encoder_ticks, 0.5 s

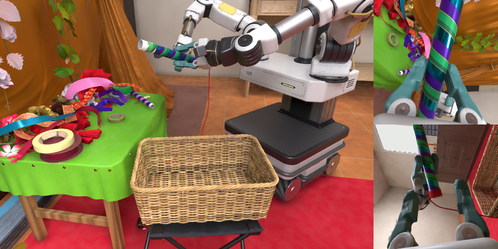R joints 63 62 66 115 84 42 91, 529 -75 622, 54 83 12, 35 -9 -93, 50. L joints 43 47 58 96 73 33 -67, 600 22 659, 53 -83 -16, -35 -39 85, 23. Torso joints 190. Camera 1022 670 847, -50 -73 -46, -82 57 -1
2767,2752,2794,3359,3001,2525,3088,50,2540,2583,2704,3141,2880,2426,1283,23,190

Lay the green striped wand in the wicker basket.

2744,2711,2715,3262,2757,2544,3371,50,2392,2453,2439,3037,2540,2470,1553,10,189
